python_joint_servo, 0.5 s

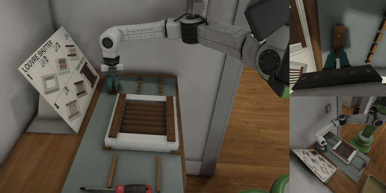R joints 69 86 -101 55 -87 78 67, 820 -378 38, 0 0 -100, -98 -18 0, 16. Torso joints 362. Base. Camera 706 558 617, -3 -83 -56, -100 2 2
arm.servo_j([1.197, 1.493, -1.763, 0.963, -1.525, 1.367, 1.162])
arm.gripper.move(0.016)
torso.move(0.362)
base.move(0.000, 0.000, 0.000)

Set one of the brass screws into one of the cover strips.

arm.servo_j([1.198, 1.499, -1.761, 0.968, -1.522, 1.373, 1.164])
arm.gripper.move(0.000)
